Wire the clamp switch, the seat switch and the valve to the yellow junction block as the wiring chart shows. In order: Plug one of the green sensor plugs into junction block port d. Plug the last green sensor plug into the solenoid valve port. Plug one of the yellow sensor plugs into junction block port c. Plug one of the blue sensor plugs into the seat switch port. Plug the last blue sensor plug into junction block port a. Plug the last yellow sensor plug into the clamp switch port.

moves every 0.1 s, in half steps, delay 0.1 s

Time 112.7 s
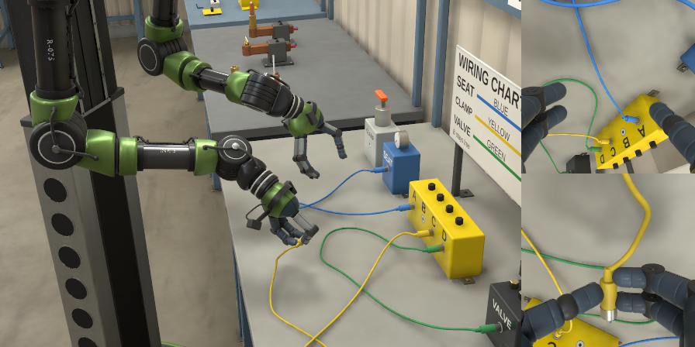C527 R512691557543590500439529573007t500488627i512512630m488512630e395624557 L529675619542588477579477556075t500547646i512454647m488455647e430621681

B500500503
B500501512
B500502523
B501503535
B501504545
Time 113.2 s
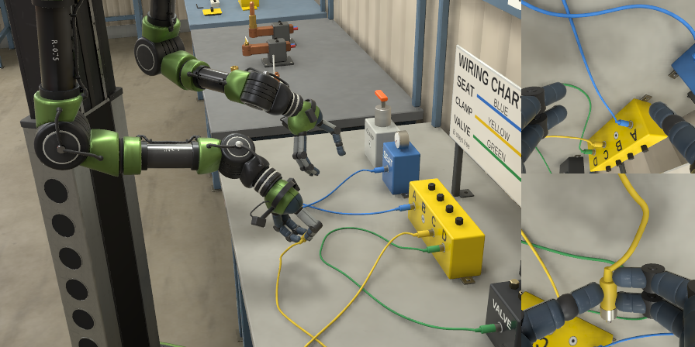C527 R514691562543590502435529571007t500488627i512512631m488512630e397624557 L529675624543588479577476560075t500547646i512454647m488455647e428621682

B501505555
B500506563
B500506570
B501507575
B501507580
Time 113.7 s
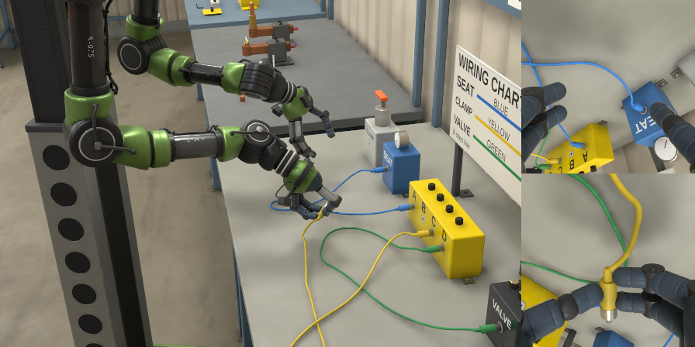C527 R525691588541590511422529555007t500488627i512512631m488512630e410624557 L527675653546588489562477575075t500547646i512454647m488455647e416621686

B501508583
B500508584
B501507583
B501507580
B501507576
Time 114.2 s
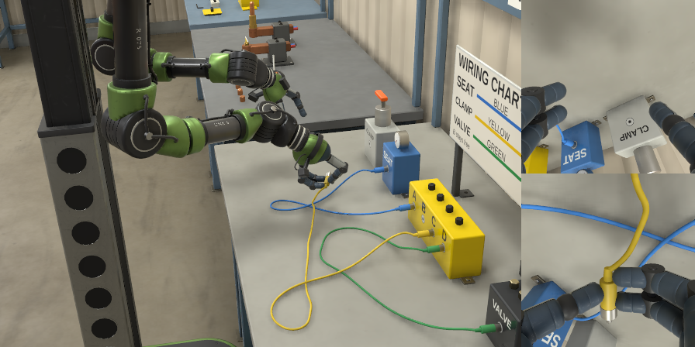C527 R531691627536591522409529530007t500488627i512512631m488512630e430624563 L513675689547588503538477590075t500547646i512454647m488455647e397621688

B500507571
B500505565
B500505556
B501504546
B501503536
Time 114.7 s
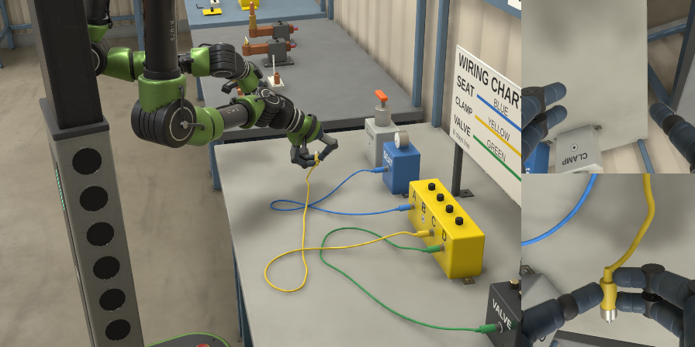C527 R526691657530590530405529508007t500488627i512512631m488512630e444624572 L494675713545588514516477596075t500547646i512454647m488455647e382621685

B500502526
B500502514
hold
hold
hold
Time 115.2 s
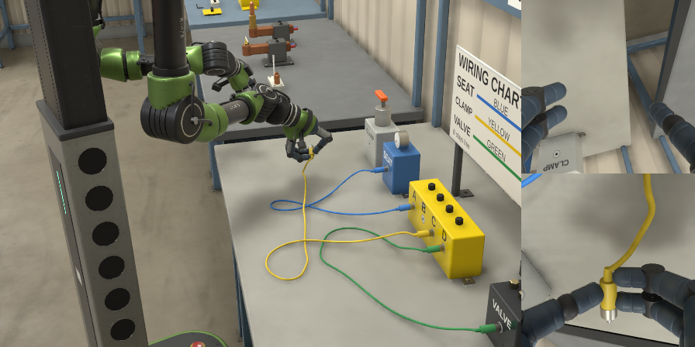C527 R524691665528590532404529502007t500488627i512512631m488512630e448624576 L489675719544588517509477597075t500547646i512454647m488455647e377621684

R508496508508518504500
R518494518518536506500
R530492530526556512500
R536492536530568518500
R540494540532576524500
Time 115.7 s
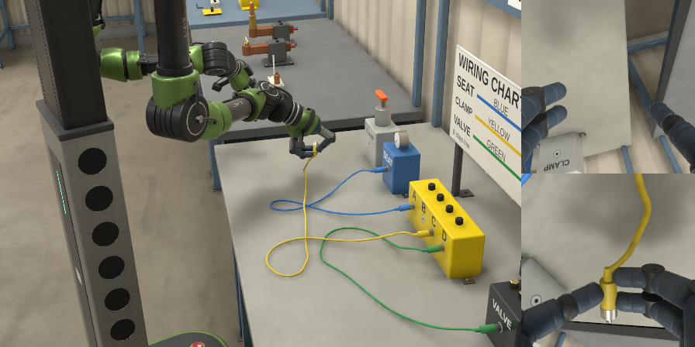C527 R527690668531588535406524524007t500488627i512512631m488512630e450624580 L489675719544588517510477597075t500547646i512454647m488455647e377621684

R542496542532580528500
R544498542530580532500
R544500542530578536500t500511493i500489494m500490495
R542502540528572544500t500512492i500488493m500489494
R540504536526564554500t500513492
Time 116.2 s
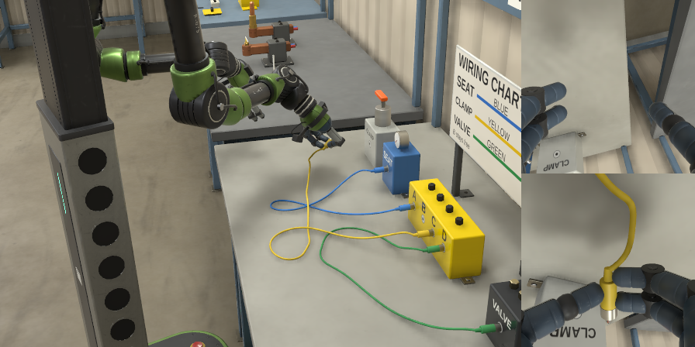C527 R536690677532587537432494573006t500488627i512512630m488512630e460624596 L489675719544588517510477597075t500547646i512454647m488455647e377621684

R542508530524554562500
R546512524522546566500m500489494
R552518518518536562500
R554520512514526556500
R548518508508516546500
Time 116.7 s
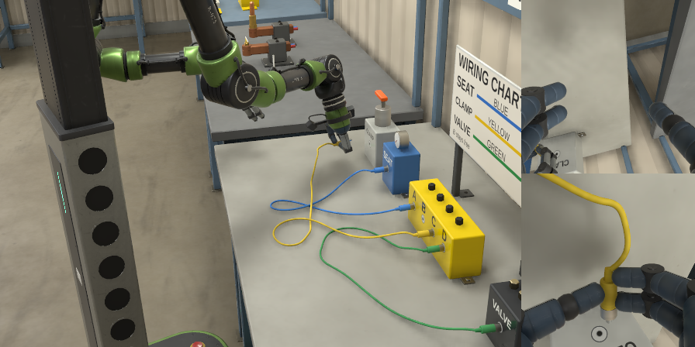C527 R545693683508590543473460588006t500489627i512512630m488512630e476620611 L489675719544588517509477597075t500547646i512454647m488455647e377621684

R538514504506512536500
R522508500
R508502498502504510500
R500500498t500509495i500490495m500491496
Rt500508496i500491496m500492496
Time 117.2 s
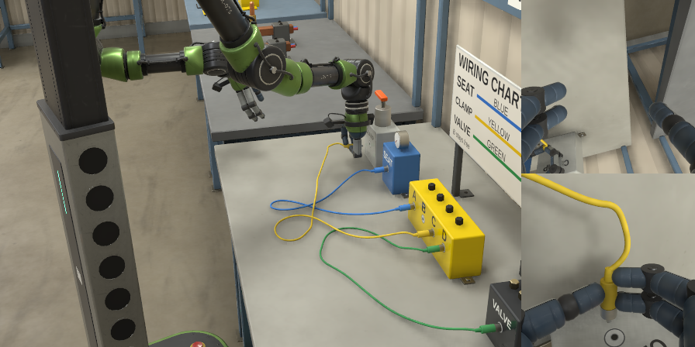C527 R551696684493588547488453587006t500489627i512512630m488512630e490612619 L489675719544588517510477597075t500547646i512454647m488455647e377620684

hold
Ri500491495
hold
hold
R498496500
R498496500
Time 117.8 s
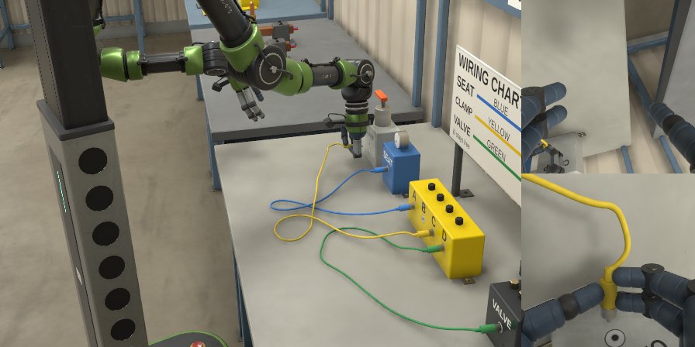C527 R551696684493588546488453587006t500488627i512512631m488512630e491612619 L489675719544588517510477597075t500547646i512454647m488455647e377621684

hold
hold
R502498500500496498500
R506498500500492496500
R512496502500488494500
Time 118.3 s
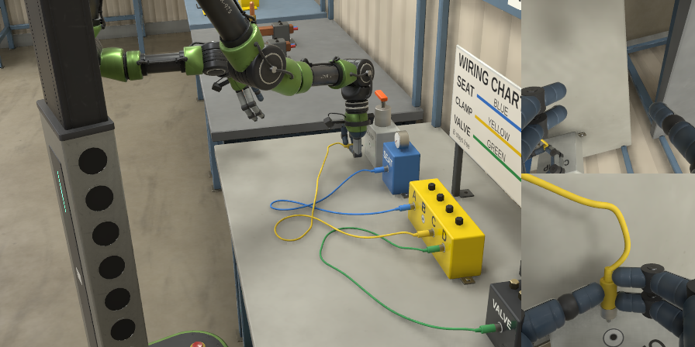C527 R552696684493588546487453587006t500488627i512512631m488512630e491612620 L489675719544588517510477597075t500547646i512454647m488455647e377621684

R516496502502488494500
R518496502
R516498500
R516498500
R516498500
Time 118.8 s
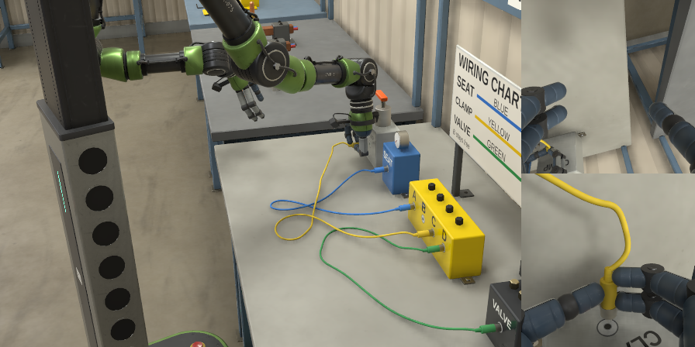C527 R555696685493588547480453586006t500488627i512512631m488512630e493611621 L489675719544588517510477597075t500547646i512454647m488455647e377621684

R518498500
R518500500
R518498502t500510495i500490495m500491496
R520498502t500511493i500489494m500490495
R522498502t500512492i500488493m500489494
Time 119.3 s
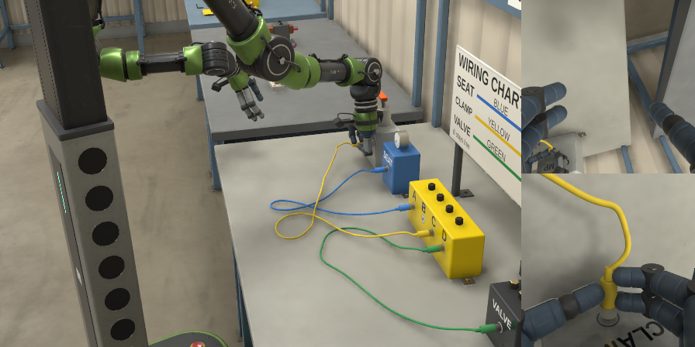C527 R558696685493588546480453586006t500489627i512512631m488512630e496608622 L488675719545588517509477597075t500547646i512454647m488455647e377621684

R522498502t500513491i500487492m500488493
R518498502t500512492
hold
hold
hold
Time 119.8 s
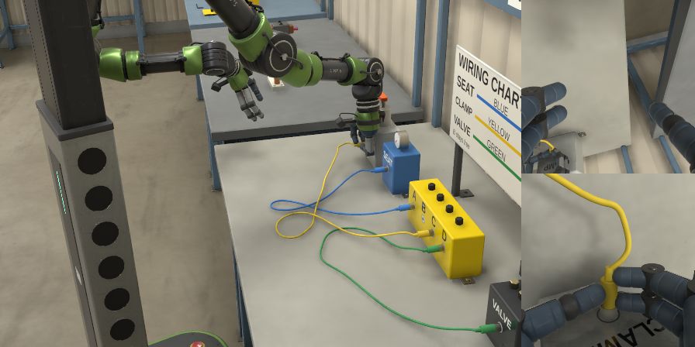C527 R559696685493588546480453586005t500490626i512512631m488512630e498607624 L488675719545588517509477597075t500547646i512454647m488455647e377621684

hold
R506498500
R500498500
R494498500
R490498500
R490498498
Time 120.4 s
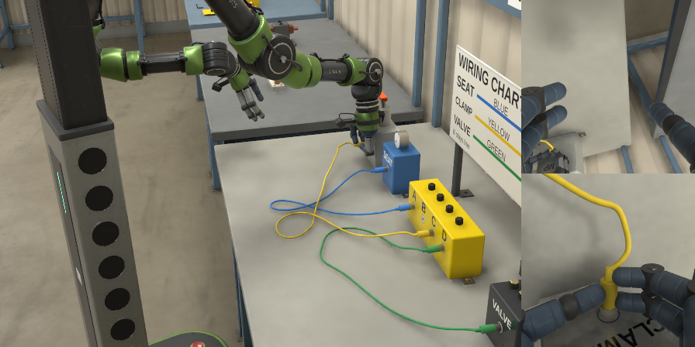C527 R559696685493588547480453586005t500490626i512512631m488512630e497608623 L489675719544588517510477597075t500547646i512454647m488455647e377621684

hold
hold
hold
hold
hold
R494500500t500510494i500489494m500490495
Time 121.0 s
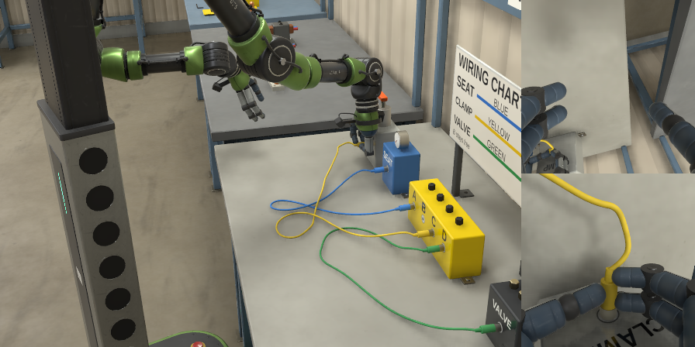C527 R558696685493588547480453586005t500490626i512512631m488511630e496609622 L489675719544588517510477597075t500547646i512454647m488455647e377620684

R496498500t500502498i500497496m500497497
R498498500t500493502i500505499m500505500
Rt500490503i500508500m500508501
R498498498t500490504i500509501m500509501
R498496496t500493502i500506501m500506501
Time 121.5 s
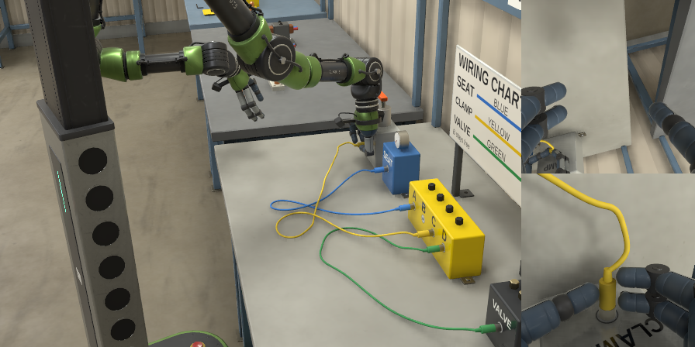C527 R558696685493588547480453586017t500482629i512517630m488516630e496608623 L489675719544588517509477597075t500547646i512454647m488455647e376620684

R494482490t500498500i500502500m500502500
R484466482498500496500
R456452484496504486500
R424446488494506474500
R392444492492508466500
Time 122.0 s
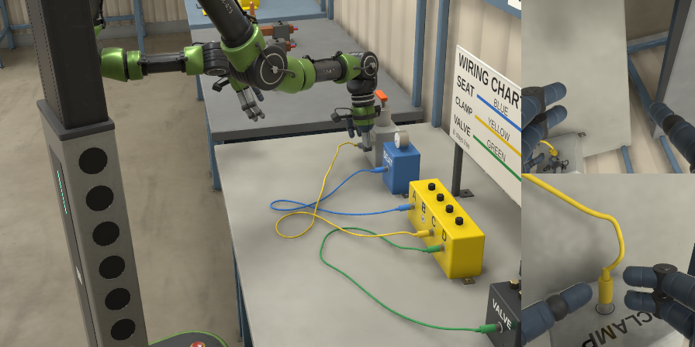C527 R555690683497589545479455587024t500479629i512520631m488520631e491612619 L489675719544588517510477597075t500547646i512454647m488455647e377621684

R372442492492508462500t500496500i500504500m500504500
R368444490494508466500t500487501i500513501m500513501
R372446488498506472500t500496500i500504500m500504500
R386452486500504480500t500491501i500509501m500509501
R400460486500504486500t500487512i500514512m500514512
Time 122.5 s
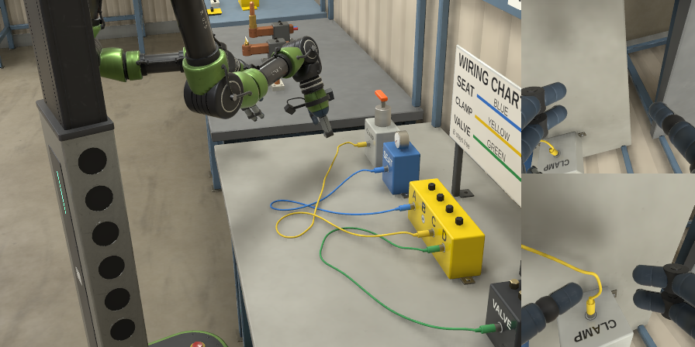C527 R531679681521589541474465590039t500471630i512528631m488527631e467623605 L489675719545588517509477597075t500547646i512454647m488455647e377621684

R418466488500502490500t500483515i500514514m500514514
R436474490500502492500
R458482494t500494506i500505506m500506506
Ri500504502
R492496498i500503501m500503501
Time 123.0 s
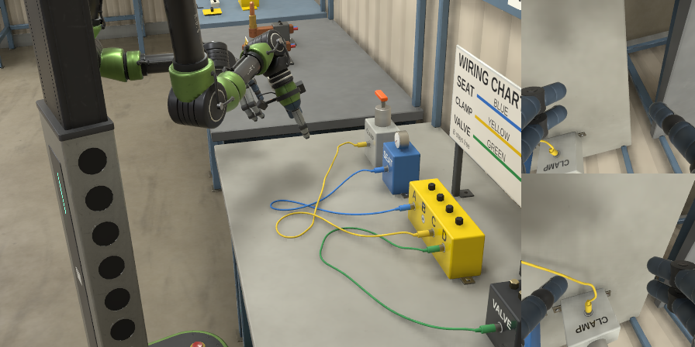C527 R516673679528587540473467590073t500454645i512544646m488544646e459624596 L489675719544588517510477597075t500547646i512454647m488455647e377621684

R498498498500500500500
hold
hold
R498500498
hold
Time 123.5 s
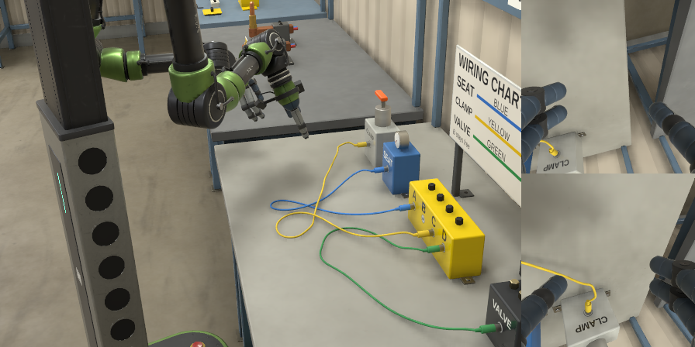C527 R516673679528587540473467590075t500453646i512545646m488546646e459625595 L489675719544588517510477597075t500547646i512454647m488455647e377621684

hold
hold
hold
hold
hold
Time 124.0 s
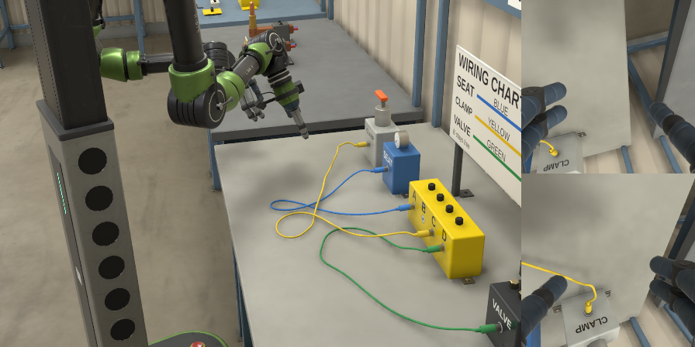C527 R516673679528587540473467590075t500453646i512545646m488546646e459625595 L489675719544588517510477597075t500547646i512454647m488455647e377621684

done
